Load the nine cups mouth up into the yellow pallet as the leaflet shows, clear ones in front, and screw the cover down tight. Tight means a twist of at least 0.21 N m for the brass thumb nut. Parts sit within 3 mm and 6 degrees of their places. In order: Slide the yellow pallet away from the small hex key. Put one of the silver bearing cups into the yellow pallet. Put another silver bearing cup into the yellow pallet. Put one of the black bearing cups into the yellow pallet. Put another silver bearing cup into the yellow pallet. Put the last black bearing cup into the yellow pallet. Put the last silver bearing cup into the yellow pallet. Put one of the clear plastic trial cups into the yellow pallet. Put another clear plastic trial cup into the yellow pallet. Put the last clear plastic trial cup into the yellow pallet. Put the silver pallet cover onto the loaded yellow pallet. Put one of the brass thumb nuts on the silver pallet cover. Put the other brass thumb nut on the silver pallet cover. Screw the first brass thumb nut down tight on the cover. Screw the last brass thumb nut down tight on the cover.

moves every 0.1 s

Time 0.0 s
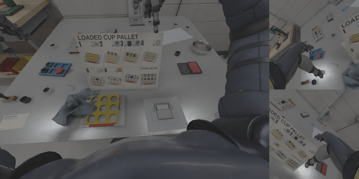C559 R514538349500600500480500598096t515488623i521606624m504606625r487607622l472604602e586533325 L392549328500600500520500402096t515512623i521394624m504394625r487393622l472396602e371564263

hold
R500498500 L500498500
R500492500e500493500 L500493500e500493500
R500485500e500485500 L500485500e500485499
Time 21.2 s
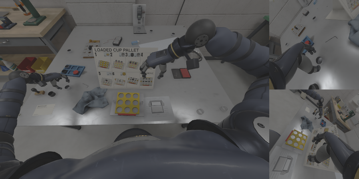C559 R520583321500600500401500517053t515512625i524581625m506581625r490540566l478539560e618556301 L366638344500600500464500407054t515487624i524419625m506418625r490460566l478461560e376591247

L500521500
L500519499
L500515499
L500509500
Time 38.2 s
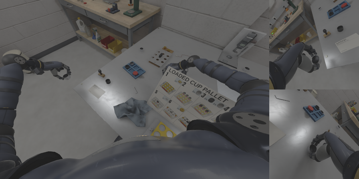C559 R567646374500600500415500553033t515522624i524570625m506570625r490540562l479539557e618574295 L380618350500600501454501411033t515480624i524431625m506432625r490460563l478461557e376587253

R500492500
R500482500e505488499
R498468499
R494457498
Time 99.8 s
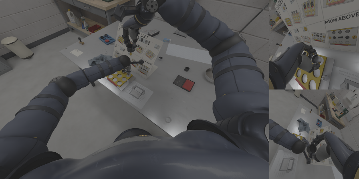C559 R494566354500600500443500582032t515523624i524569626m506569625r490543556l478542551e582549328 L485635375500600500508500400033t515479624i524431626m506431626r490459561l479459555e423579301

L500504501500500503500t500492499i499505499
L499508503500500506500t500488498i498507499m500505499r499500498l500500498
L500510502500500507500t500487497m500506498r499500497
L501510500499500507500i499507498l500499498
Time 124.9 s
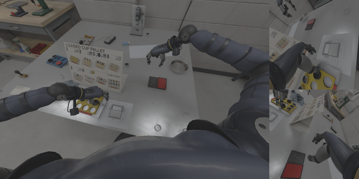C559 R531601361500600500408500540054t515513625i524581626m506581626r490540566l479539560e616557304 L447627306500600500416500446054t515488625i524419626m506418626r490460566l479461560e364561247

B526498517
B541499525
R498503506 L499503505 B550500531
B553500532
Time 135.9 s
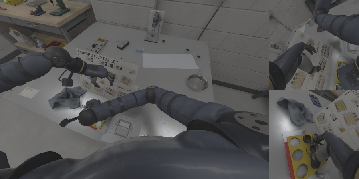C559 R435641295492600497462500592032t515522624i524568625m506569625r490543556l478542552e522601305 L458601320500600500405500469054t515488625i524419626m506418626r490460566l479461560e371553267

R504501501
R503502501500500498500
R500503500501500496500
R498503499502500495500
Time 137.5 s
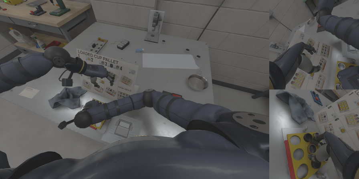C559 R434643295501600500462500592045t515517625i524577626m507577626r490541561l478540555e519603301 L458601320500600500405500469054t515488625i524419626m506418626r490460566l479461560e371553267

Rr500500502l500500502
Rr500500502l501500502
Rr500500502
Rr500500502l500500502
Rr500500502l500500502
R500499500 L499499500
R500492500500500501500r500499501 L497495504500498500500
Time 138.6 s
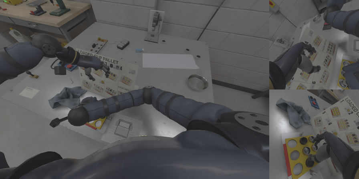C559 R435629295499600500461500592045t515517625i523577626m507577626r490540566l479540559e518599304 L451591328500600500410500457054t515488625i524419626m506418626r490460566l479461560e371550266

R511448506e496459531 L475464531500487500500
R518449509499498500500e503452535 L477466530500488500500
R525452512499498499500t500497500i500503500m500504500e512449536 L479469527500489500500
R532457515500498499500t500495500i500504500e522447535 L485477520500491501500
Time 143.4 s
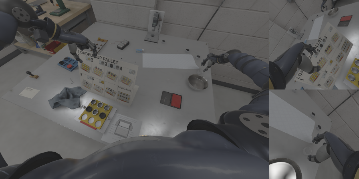C559 R643635388499600499519501598054t515512625i523581626m507582625r490540566l479540559e624563290 L439575343500600500420500439054t515488625i524419626m506418626r490460566l479461560e372543268

R499503500
hold
hold
R501505499
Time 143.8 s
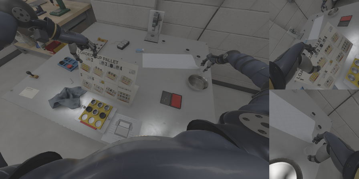C559 R643636388500600499519501598054t515512625i523581626m507582625r490540566l479540559e624563290 L439575343500600500420500439054t515488625i524419626m506418626r490460566l479461560e372543269

R501511498501501499500
R500517499
R499519499
R500518500
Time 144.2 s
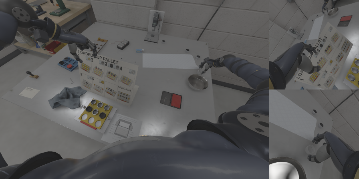C559 R643643388500600500520500598054t515512625i523581626m507582625r490540566l479540559e623566291 L439575343500600500420500439054t515488625i524419626m506418626r490460566l479461560e372543269

R501514500
R500508500
hold
hold
Rt500504500i500496500m500496500
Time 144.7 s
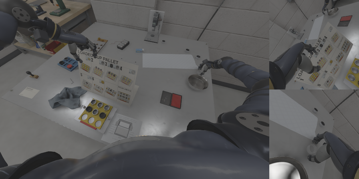C559 R643646388500600500520500598054t515513625i523581626m507581625r490540566l479540559e622568292 L439575343500600500420500439054t515488625i524419626m506418626r490460566l479461560e372543269

Rt500505500i500495500m500495500
Rt500505500i500495500
Rt500504500i500495500m500495500
Rt500504500i500494500m500495500
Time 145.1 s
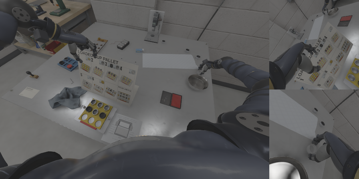C559 R643646388501600500520500598041t515518625i523574626m507575625r490540566l479540559e622568292 L439575343500600500420500439054t515488625i524419626m506418626r490460566l479461560e372543269

Rt500504500i500494500m500495500
Rt500505500i500494500m500495500
Rt500505500i500494500m500496501
Rt500500499i500499499m500496500
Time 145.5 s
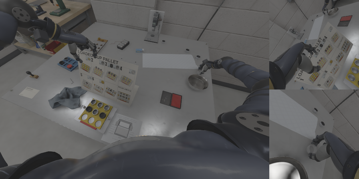C559 R643646388501600500520500598034t515521625i524569626m507570626r490540566l479540559e622568292 L439575343500600500420500439054t515488625i524419626m506418626r490460566l479461560e372543269

Rt500503499i500497499m500500499
Rt500508499i500496499m500498499l500500499
Rt501513498i499494499m500497499r500500497l500500497
Rt501514498i499493499m499495499l501500497
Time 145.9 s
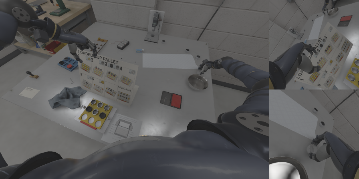C559 R643646388501600500520500598032t515522624i524569626m507570625r490540564l478540557e622568292 L439575343500600500420500439054t515488625i524419626m506418626r490460566l479461560e372543269

Rr500500497
Ri499492498r500500497l501501498
Rl500500498
Rr500500497l500500498
R500499500r500500497l500500498
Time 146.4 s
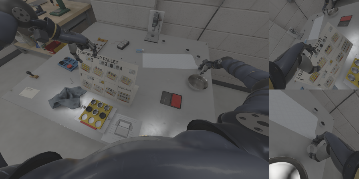C559 R643646388501600500520500598032t515522625i524568626m506569625r491540560l479540554e622568292 L439575343500600500420500439054t515488625i524419626m506418626r490460566l479461560e372543269

R500492500
R500482500r499501498l500501498
R499468500
R496457501500497500500
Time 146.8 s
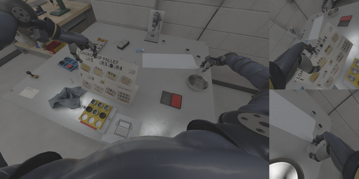C559 R643637388501600500520499598032t515522625i524568626m506569625r490540558l478541552e624564290 L439575343500600500420500439054t515488625i524419626m506418626r490460566l479461560e372543268

R490451503500491500500r500501499l500501499
R483452505500485500500e505484495
R479458506500482500500e502488499
R478463507500481500500r500502499l500500499e500491505
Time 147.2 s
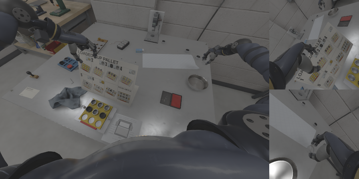C559 R635618390501600501498499600031t515522625i524568626m506569625r490541557l478542551e627558288 L439575343500600500420500439054t515488625i524419626m506418626r490460566l479461560e372543269

R477467507499481501500
R478469507499481501500
R478471507500480500500
R478471507500480500500
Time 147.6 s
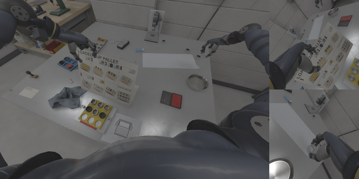C559 R626604393501600500469500595031t515522625i524568626m506569625r490543556l478542551e625555292 L439574343500600500420500439054t515488625i524419626m506418626r490460566l479461560e372542269

R476471506500481500500
R475472505500481500500
R473473502500481500500
R471474499500481500500
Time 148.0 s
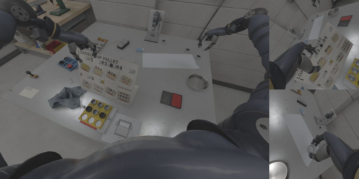C559 R616593394501600501447500585031t515522625i524568626m506569625r490543556l478542551e621553298 L439574343500600500420500439054t515488625i524419626m506418626r490460566l479461560e372542269

R466476496499481500500
R463477492499481500500
R458479488500481500500
R454482483500481500500
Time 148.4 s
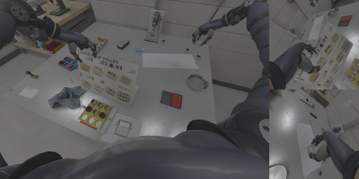C559 R600583391501600501425500566031t515522625i524568626m506569625r490543556l478542551e619552301 L439574343500600500420500439054t515488625i524419626m506418626r490460566l479461560e372542269

R452486478499483501500e503497495
R452490474499485501500
R452494472500486500500
R452498470500488500500
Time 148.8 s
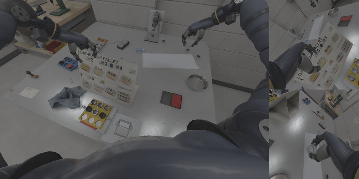C559 R577579379501600501410501544031t515522625i524568626m506569625r490543556l478542551e621551299 L439574343500600500420500439054t515488625i524419626m506418626r490460566l479461560e372543269

R453500469499490501500
R454502468499491501500
R454503467499491501500
R454504467499492501500e502499497
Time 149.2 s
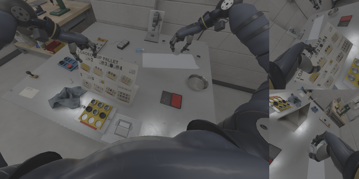C559 R557580365501600500405501531031t515522625i524568626m506569625r490543556l478542551e622553297 L439574343500600500420500439054t515488625i524419626m506418626r490460566l479461560e372543269

R454504467500492501500
R455504467500492501500t502513497m501495498
R455505466499492500500
R455504467499492500500
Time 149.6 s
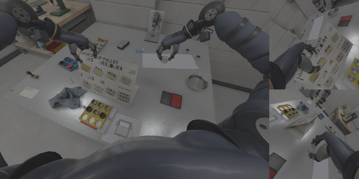C559 R538582350501600500402501520032t515522625i524568626m507569625r490543556l478542551e621553298 L439575343500600500420500439054t515488625i524419626m506418626r490460566l479461560e372543269

R454504467500492501500
R454504467500492501500e488502516
R455504466500492500500
R455503467500492500500
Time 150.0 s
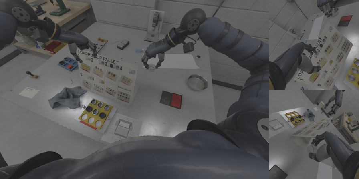C559 R519584336501600501400501508032t515522625i524568626m507569625r490543556l478542551e614554306 L439575343500600500420500439054t515488625i524419626m506418626r490460566l479461560e372543269

R454504466500492501500
R455504467500492501500
R455504467499492500500
R455504466499492500500e463501527
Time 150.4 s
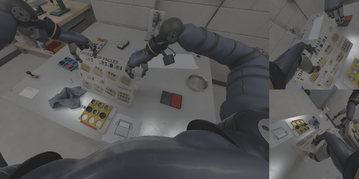C559 R502585323501600500400501498032t515522625i524568626m507569625r490543556l478542551e601557317 L439575343500600500420500439054t515488625i524419626m506418626r490460566l479461560e372543269

R454504466500492501500
R454504466500492501500
R455504467500492500500
R455503467500493500500
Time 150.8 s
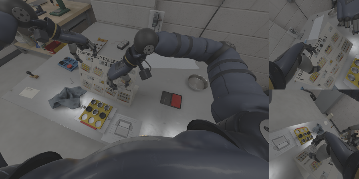C559 R480587307501600500401501484032t515522625i524568626m507569625r490543556l478542551e581557328 L439575343500600500420500439054t515488625i524419626m506418626r490460566l479461560e372543269

R455504467500493501500
R455505466500492501500
R456509467500492500500e445501507
R457513468500492500500e448503503
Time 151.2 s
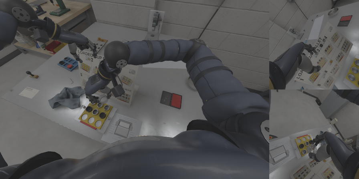C559 R461590293501600500404501473032t515522625i524568626m507569625r490543556l478542551e557557332 L439575343500600500420500439054t515488625i524419626m506418626r490460566l479461560e372543269

R460522471500493501500
R464531473500494501500
R471540478500495501500
R477547483500496501500
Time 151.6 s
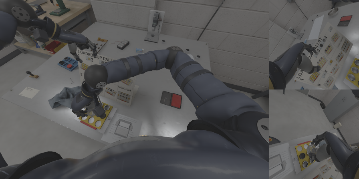C559 R446605282501600500406501465032t515522625i524568626m507569625r490543556l478542551e539564330 L439575343500600500420500439054t515488625i524419626m506418626r490460566l479461560e372543269

R483552488500497501500
R489554491500498501500
R494552495
R497548498500499501500
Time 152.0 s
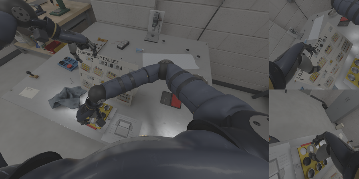C559 R442625278501600500407501462032t515522625i524568626m507569625r490543556l478542551e534577325 L439575343500600500420500439054t515488625i524419626m506418626r490460566l479461560e372543269

R499537499e501516493
R500524500e501509496
R500511500
hold
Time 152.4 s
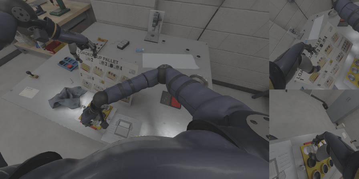C559 R441636278500600500408500462032t515522625i524568626m507569625r490543556l478542551e535583323 L439575343500600500420500439054t515488625i524419626m506418626r490460566l479461560e372543269

hold
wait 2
R500503499498500499500
R501507497496500498500
R501509498494500498500
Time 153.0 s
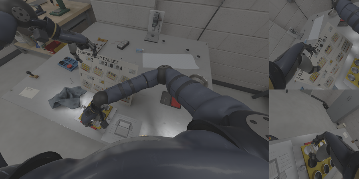C559 R441637278501600498408500462032t515522625i524568626m507569625r490543556l478542551e535583322 L439575343500600500420500439054t515488625i524419626m506418626r490460566l479461560e372543269

R500510500494500498500
R499509501496500498500
R500507501498500499500
R499504502
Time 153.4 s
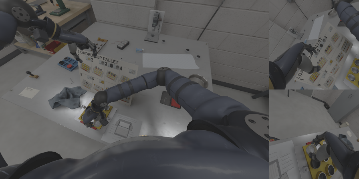C559 R442641277504600491408500462032t515522625i524568626m507569625r490543556l478542551e535585321 L439575343500600500420500439054t515488625i524419626m506418626r490460566l479461560e372543269

R499502503
R499501502501500501500
R500503500503500501500
R501504498505500502500
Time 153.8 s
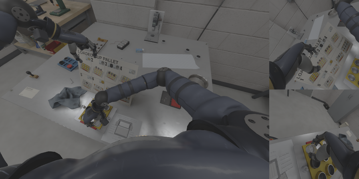C559 R441642278503600493408500462032t516522625i524568625m507569625r490543556l478542551e535586321 L439575343500600500420500439054t515488625i524419626m506418626r490460566l479461560e372543269

R501504497506500502500
R501503497505500502500
R501502498503500502500t500510498i499494499m500497499
R501501499502500501500t500503500i500498500m500499500
